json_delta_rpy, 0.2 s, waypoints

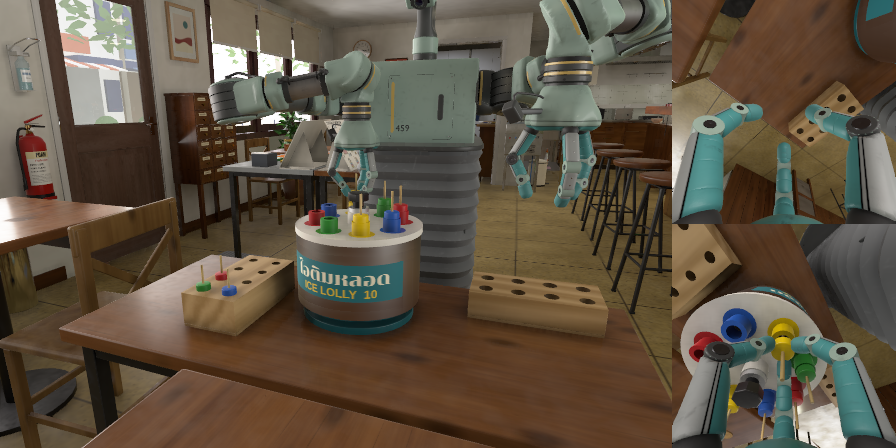R 359 -106 957, 0 0 -100, -36 93 0, 21, tips 0 -20 144, 15 9 143, -15 9 143. L 580 240 1008, 0 0 -100, -39 -92 0, 56, tips 0 36 147, 31 -18 147, -31 -18 147. Base. Camera 1276 107 1129, -93 -26 -25, -27 96 -1

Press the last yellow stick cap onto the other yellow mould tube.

{"right": {"position": {"x": 0.0, "y": -0.6, "z": -16.1}, "rotation": {"roll": 0.1, "pitch": -0.1, "yaw": 0.0}, "grip": 0.04, "thumb": {"thumb_x": 0.0, "thumb_y": 10.3, "thumb_z": -4.6}, "index": {"index_x": -11.3, "index_y": -6.8, "index_z": -5.8}, "middle": {"middle_x": 12.0, "middle_y": -7.9, "middle_z": -6.4}}, "left": {"position": {"x": -0.1, "y": 0.0, "z": 0.2}, "thumb": {"thumb_x": 0.0, "thumb_y": -0.1, "thumb_z": 0.2}, "index": {"index_x": -0.4, "index_y": 0.4, "index_z": 0.1}, "middle": {"middle_x": 0.4, "middle_y": -0.1, "middle_z": 0.0}}, "base": {"forward": -0.1, "left": -0.1, "turn_left": 0.0}}
